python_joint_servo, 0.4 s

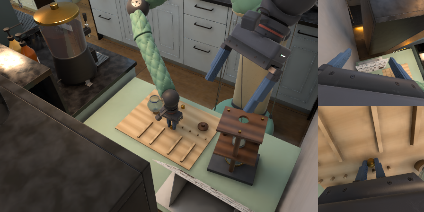R joints 73 29 -113 84 -104 57 -118, 778 -126 24, 0 0 -100, 0 -100 0, 21. L joints 124 -12 134 51 71 62 123, 1131 295 773, 56 -20 -81, -40 -91 -6, 110. Torso joints 901. Camera 1534 449 1164, -53 -46 -72, -60 80 -7
right.servo_j([1.279, 0.507, -1.980, 1.460, -1.817, 0.998, -2.061])
right.gripper.move(0.021)
left.servo_j([2.158, -0.213, 2.335, 0.887, 1.236, 1.087, 2.150])
left.gripper.move(0.110)
torso.move(0.901)

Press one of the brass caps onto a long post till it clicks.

right.servo_j([1.331, 0.538, -1.965, 1.535, -1.802, 1.046, -2.040])
right.gripper.move(0.000)
left.servo_j([2.160, -0.214, 2.336, 0.889, 1.236, 1.087, 2.149])
